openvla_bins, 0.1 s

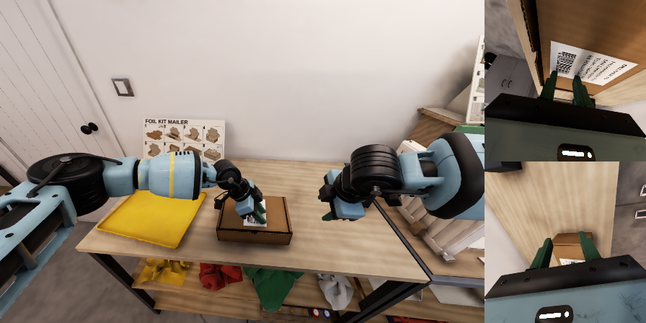R 237 130 462, 1 55 84, -7 83 -55, 50. L 67 182 544, 54 71 46, 7 -58 81, 30. Base. Head 5 35. Camera 1403, 0 -82 -57

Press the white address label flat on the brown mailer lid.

128 128 128 128 128 128 117 120 125 126 128 128 128 70 128 128 128 128 128
